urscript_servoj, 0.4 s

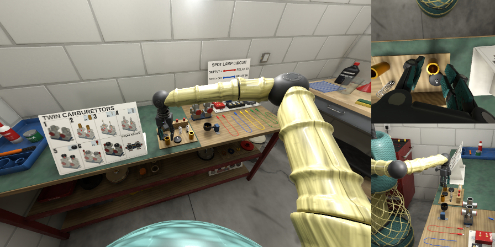R joints 105 15 76 103 102 77 -95, 645 142 81, 0 0 -100, 0 100 0, 50. Torso joints 595. Camera 135 4 591, 77 4 -63, 6 -100 0
servoj([1.8407, 0.2650, 1.3327, 1.7988, 1.7888, 1.3522, -1.6610])
rq_move(141)
set_torso([0.595])

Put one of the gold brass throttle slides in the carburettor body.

servoj([1.8233, 0.2623, 1.3161, 1.8004, 1.7674, 1.3339, -1.6564])
